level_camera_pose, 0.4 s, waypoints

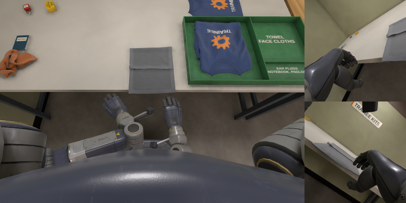R 65 687 244, -10 72 69, -10 -69 71, 48, tips 14 15 125, 21 79 125, 4 78 126, -12 79 121, -28 81 109. L -165 666 248, -25 90 37, 55 45 -71, 47, tips 15 -16 125, 21 -78 125, 4 -78 126, -13 -79 122, -27 -81 109. Base. Head 0 69. Camera 719, 0 93 36, 100 0 0
R516672311490572569490431571048t500500500i500500500m500500500r500500500l500500500 L459667312475590537555545429047t500500500i500500500m500500500r500500500l500500500 B500500500 E500500

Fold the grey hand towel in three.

R520673314491564576491424564051t500497500i500502500m500502500r500502500l501502500 L466668313482578560527562427051t500502500i500498500m500498500r500498500l500498500 E500499
